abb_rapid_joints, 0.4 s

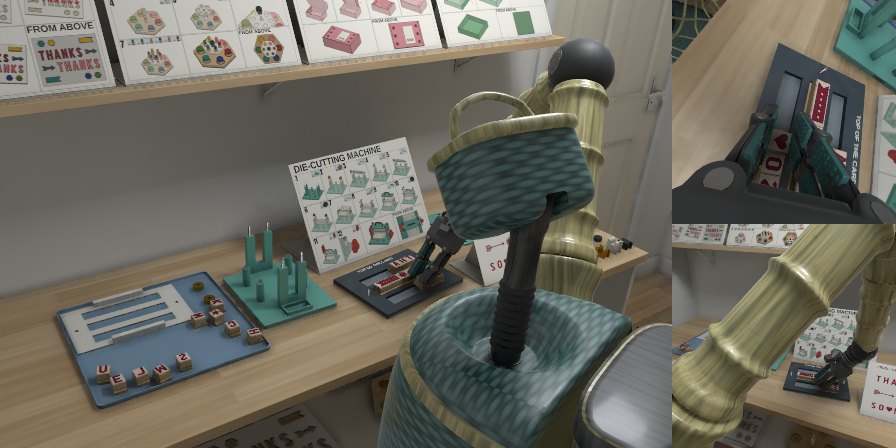R joints 162 36 -37 112 22 -47 33, 534 -565 59, 21 51 -83, 98 -15 16, 26. Torso joints 529. Camera -225 672 914, 58 -68 -45, -75 -66 3
MoveAbsJ [161.6,35.9,-37.1,112.2,21.6,-46.8,32.7], vmax, fine, tool0;
g_MoveTo 25.7;
Set_torso [528.8];

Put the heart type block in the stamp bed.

MoveAbsJ [155.4,32.3,-36.7,109.2,23.5,-52.6,34.6], vmax, fine, tool0;
g_MoveTo 0.0;
